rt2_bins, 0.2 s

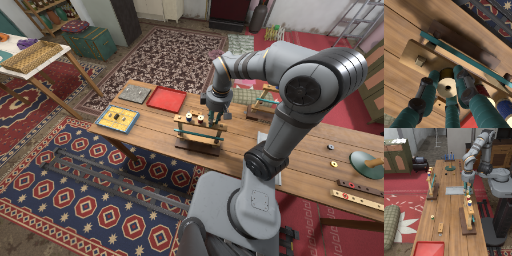R 388 212 303, 0 1 -100, -98 19 1, 27. Base. Camera 4 190 855, 49 17 -86, 32 -95 0

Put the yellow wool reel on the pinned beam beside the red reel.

0 128 128 128 128 128 128 217 128 128 128
